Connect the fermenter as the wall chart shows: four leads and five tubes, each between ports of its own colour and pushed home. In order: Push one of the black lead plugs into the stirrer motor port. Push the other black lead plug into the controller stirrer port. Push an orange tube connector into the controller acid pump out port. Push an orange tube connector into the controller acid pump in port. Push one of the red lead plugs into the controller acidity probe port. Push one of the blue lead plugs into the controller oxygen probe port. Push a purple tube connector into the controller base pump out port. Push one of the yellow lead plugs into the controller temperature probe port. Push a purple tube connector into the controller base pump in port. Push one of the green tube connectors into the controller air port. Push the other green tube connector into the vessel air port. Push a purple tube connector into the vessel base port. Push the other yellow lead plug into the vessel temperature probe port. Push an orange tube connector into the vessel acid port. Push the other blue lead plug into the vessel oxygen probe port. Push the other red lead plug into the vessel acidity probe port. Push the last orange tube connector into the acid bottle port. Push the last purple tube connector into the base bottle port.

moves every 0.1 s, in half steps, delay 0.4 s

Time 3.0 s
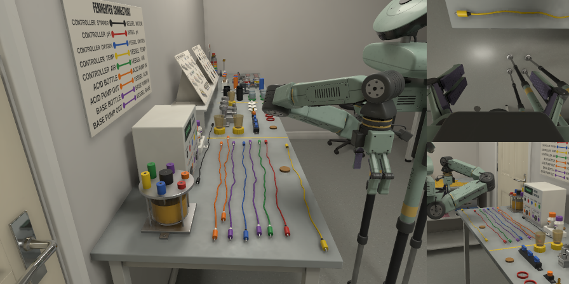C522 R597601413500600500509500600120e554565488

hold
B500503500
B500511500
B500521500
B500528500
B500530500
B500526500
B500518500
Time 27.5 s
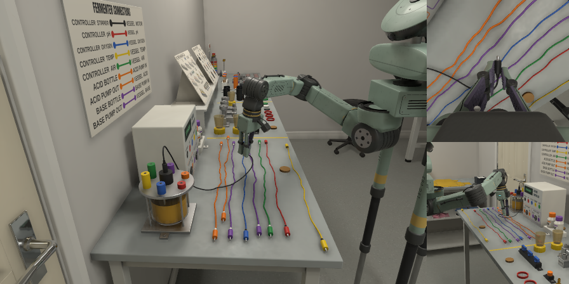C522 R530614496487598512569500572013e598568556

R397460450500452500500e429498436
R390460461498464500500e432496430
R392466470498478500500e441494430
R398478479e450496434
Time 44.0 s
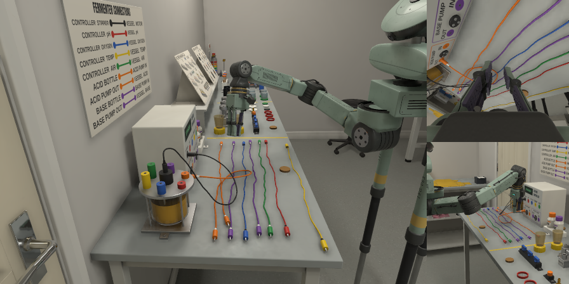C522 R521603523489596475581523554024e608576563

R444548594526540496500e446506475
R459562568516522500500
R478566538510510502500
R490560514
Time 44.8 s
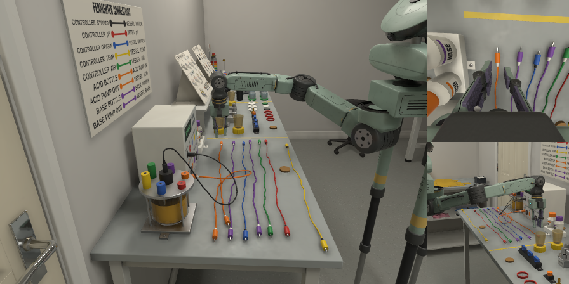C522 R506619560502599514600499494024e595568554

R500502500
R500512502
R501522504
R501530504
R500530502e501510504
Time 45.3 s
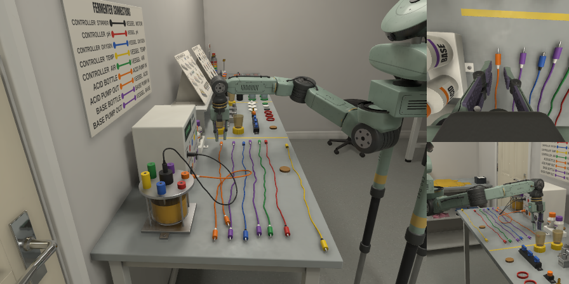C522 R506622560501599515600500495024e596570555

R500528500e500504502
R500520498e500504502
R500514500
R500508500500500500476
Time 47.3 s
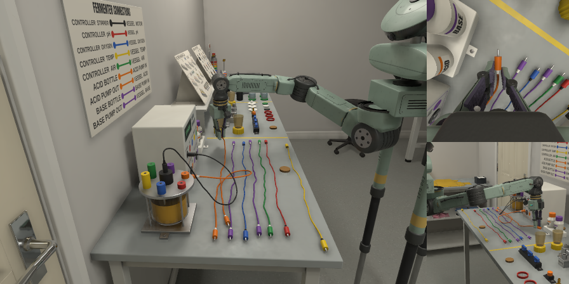C522 R506618558498599513589495545013e597569555

R502472424498428500500e497496497
R500472407497444503500e493494494
R493478391495466505500e482494488
R486492388492486506500e473498483
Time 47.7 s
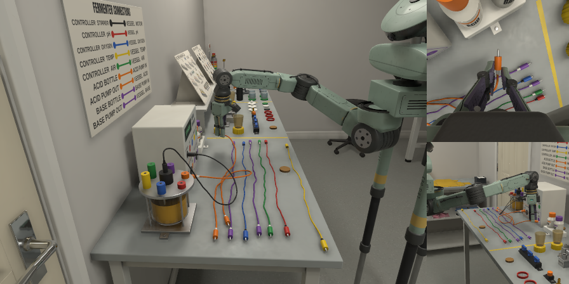C522 R507612547496599511548492588013e597567555

R473516389492496508500e463508481
R464534393492500508500e456518479
R460548400494500507500e447522473
R460550402e446522468
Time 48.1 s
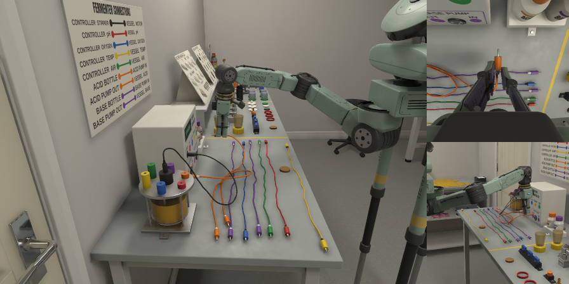C522 R507607529490599507509494599013e596566554

R465544413e449516465
R471536423e453512464
R479528441e466510471
R484518457
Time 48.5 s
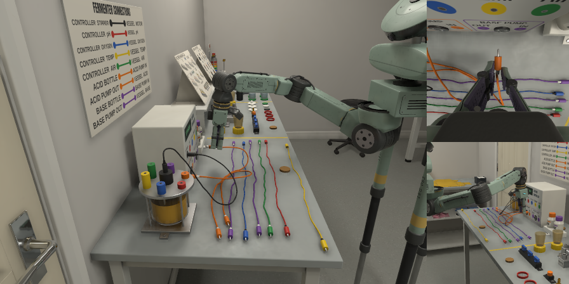C522 R500612507486599502508499600013e587569549

R492510475
hold
R500500500
hold
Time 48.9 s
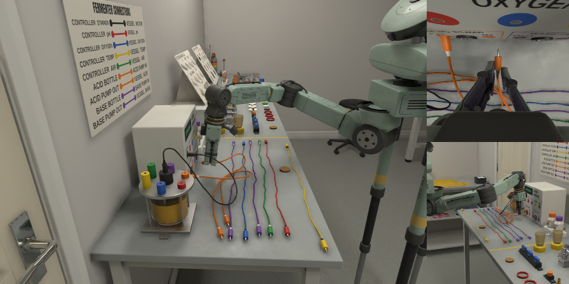C522 R494620491485599502508499600013e577571542

hold
hold
R496498501498500500500
R491498502499500498500
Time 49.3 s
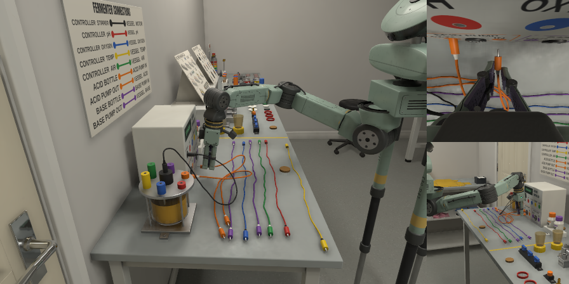C522 R493621488485599502508500600013e575572540

R487500503
R487500501
R487500501
R489500502
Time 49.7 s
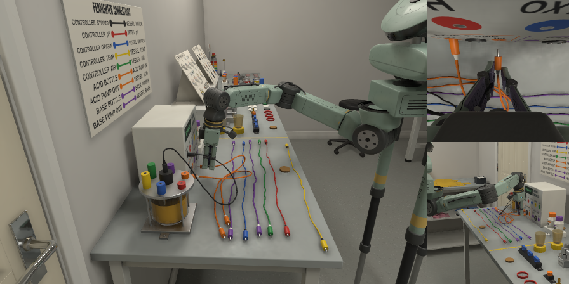C522 R493621488485599501508500600013e575572540

R489502502
R487500501
R487500501
R485500501
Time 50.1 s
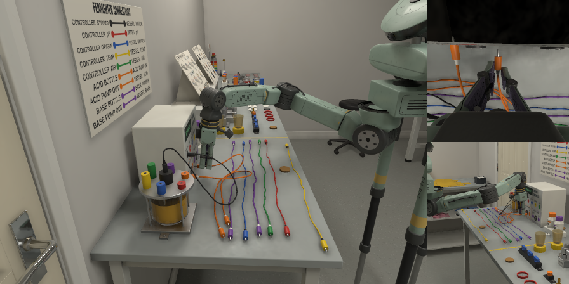C522 R490621489486599501508500600013e573573538

R485502501
R485502501
R483502502
R481502502
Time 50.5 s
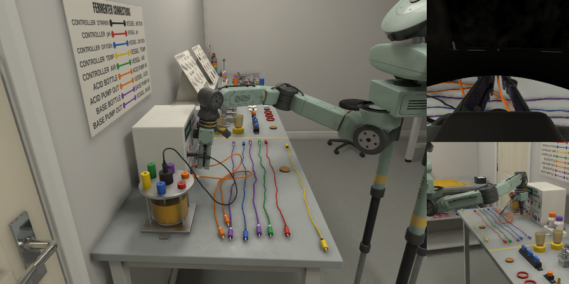C522 R488621489486599501508500600013e572573537

R479502501
R500502500500500498500
hold
hold
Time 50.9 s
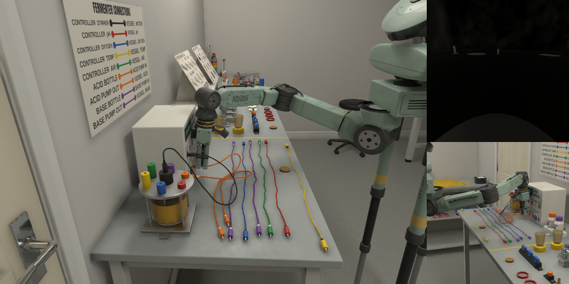C522 R486621489487599501508500600013e570574535

R500502500500498498500
hold
hold
hold
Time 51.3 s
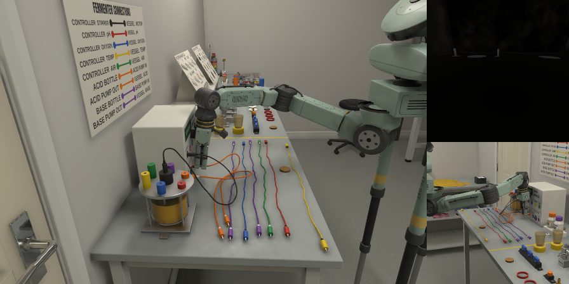C522 R486621489486599501508500600013e570574536

hold
R500502500500500500511
hold
hold
R500500500
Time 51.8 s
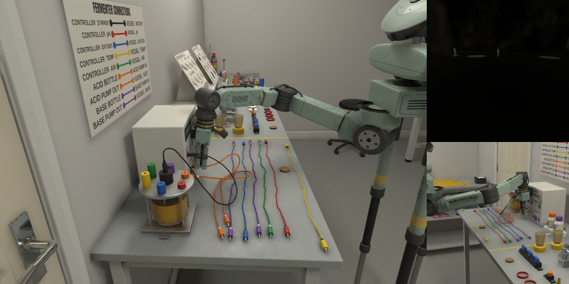C522 R486621489486599501508500600013e570574536

hold
hold
R504490499
R515462499
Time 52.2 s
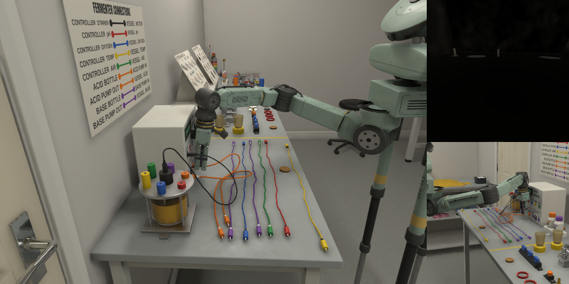C522 R486621489486599501508500600024e570574536

R531436508500502500500
R558432531498512500500e547460534
R581442559499526498500
R594462580497540495500
R598476589497554495500e594478564
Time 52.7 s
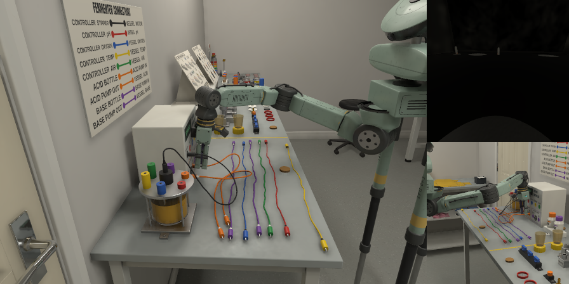C522 R487619489486599501508500600024e571573536

R599482594497564495500e601476557
R600484596498572493500e605474550
R598490596498576493500e605478542
R597496600499580496500e607480534
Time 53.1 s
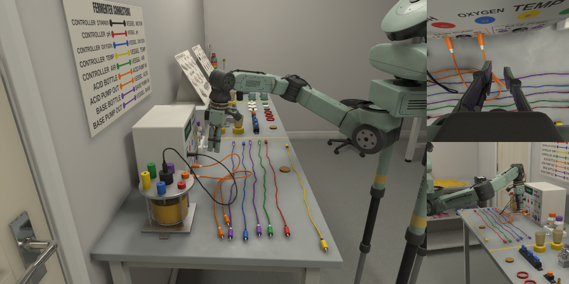C522 R502607499487599502524501597024e584566545

R596502604499582496500e610486529
R594508603501578496500e606488521
R590514604501574496500e597510523
R589520608502570499500e593530524
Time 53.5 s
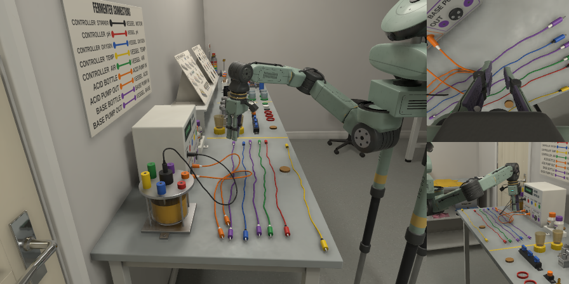C522 R522603518491599506566501575024e605561556

R587526607502562499500
R579534599504552499500
R565548580504534499500
R544562556502518500500
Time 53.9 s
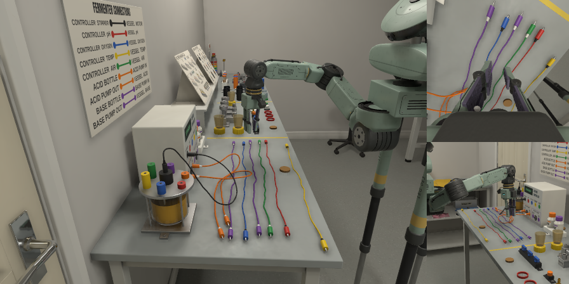C522 R541605539497600509595500530024e627560562

R524568530e527530507
R506554508e509518504
R500528498
hold
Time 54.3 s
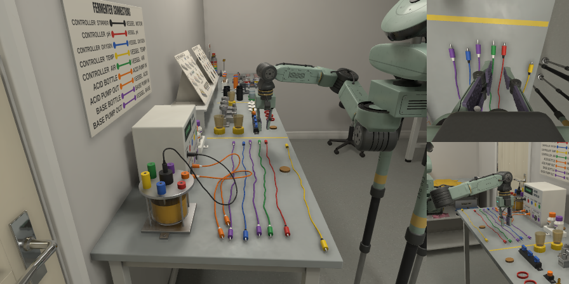C522 R557611559500599512600500494024e644566565

R500500502
hold
R500504500
R500512502502500499500
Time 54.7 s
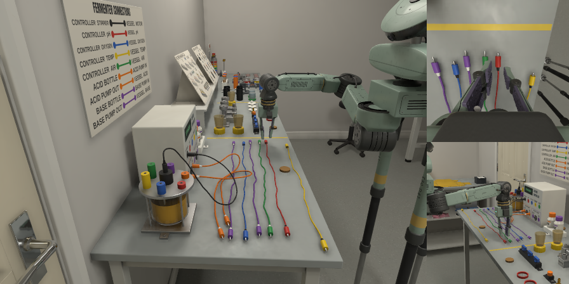C522 R560622562501599512600500491024e649571566

R501522504502498499500
R499528504
R500530500
R500526498
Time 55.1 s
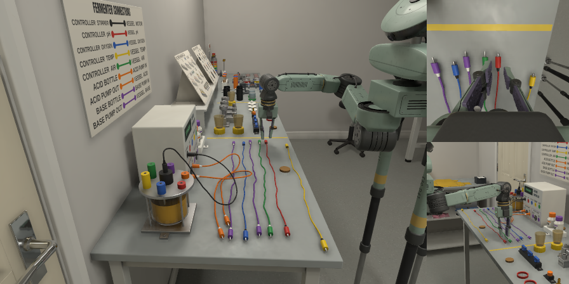C522 R560623562501599512600500491024e649571566

R500520498
R500512500
R500508502500500500476
hold
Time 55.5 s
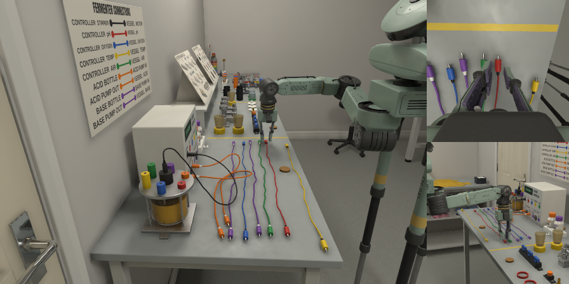C522 R560628563501599513600500492024e648574566

hold
R502504500
hold
hold
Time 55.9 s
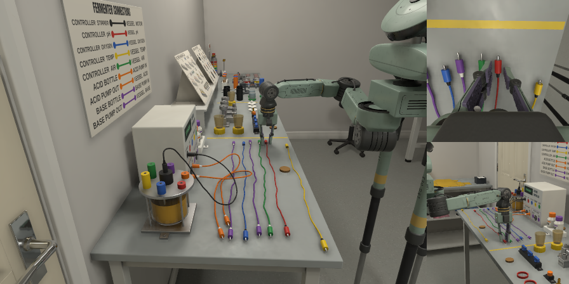C522 R560631563501599513600500492023e649575567

R502496500500496500500
R500472500500484498500
R496446493499468498500e496472493
R484432472499450496500e481468493
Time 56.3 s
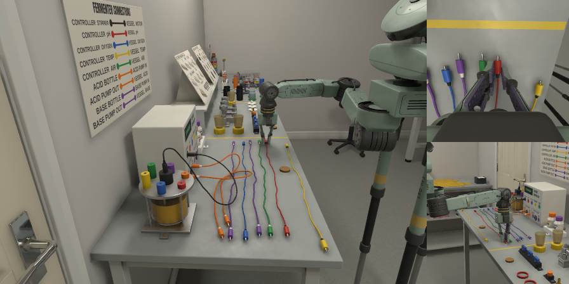C522 R560631563501599513600500492013e649575567

R476440447499434494500e464480497
R465460430500424492500e454490501
R462474419498418493500e444496501
R460484418498416493500e440504502
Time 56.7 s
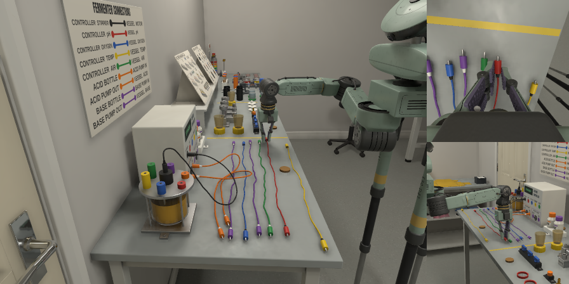C522 R560625562500599513600499503013e649573566

R460488420498418493500e440508502
R459486416499416496500e435506499
R458484412499418496500e429506495
R455484407499422498500e422502489
